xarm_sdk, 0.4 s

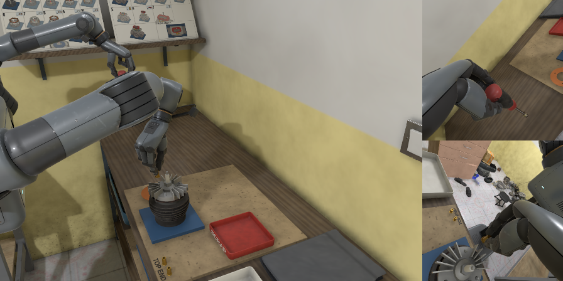R 465 -12 238, 0 1 -100, -85 -53 -1, 0, tips 17 37 123, 24 57 124, 6 45 64, -13 42 57. L 501 447 398, 0 0 -100, -94 34 0, 20, tips 16 -28 123, 25 -68 125, 6 -61 123, -14 -43 57. Base. Camera 223 -862 738, 40 81 -43, 89 -45 -2
right.set_servo_cartesian([464.9, -12.2, 238.2, -179.6, 0.1, -58.0])
right.set_gripper_position(0)
right.move_thumb(16.5, 37.2, 123.4)
right.move_index(24.4, 57.3, 124.3)
right.move_middle(5.6, 44.6, 63.9)
right.move_ring(-13.5, 42.1, 56.7)
left.set_servo_cartesian([500.6, 447.3, 397.5, 179.8, 0.1, -110.0])
left.set_gripper_position(176)
left.move_thumb(16.4, -27.8, 123.4)
left.move_index(25.4, -67.7, 125.0)
left.move_middle(5.6, -60.7, 123.3)
left.move_ring(-13.6, -43.1, 56.7)
base.move(0.0, 0.0, 0.0)

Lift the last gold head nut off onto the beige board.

right.set_servo_cartesian([445.0, -66.4, 229.3, -180.1, 0.0, -99.2])
right.move_thumb(19.0, 47.6, 120.2)
right.move_index(23.5, 48.1, 120.8)
right.move_ring(-13.3, 41.7, 56.9)
left.set_servo_cartesian([499.0, 447.3, 398.4, 179.8, 0.2, -110.0])
left.set_gripper_position(44)
left.move_thumb(19.1, -41.6, 119.8)
left.move_index(24.4, -54.8, 121.0)
left.move_middle(5.6, -58.8, 122.4)
left.move_ring(-13.5, -43.2, 56.7)
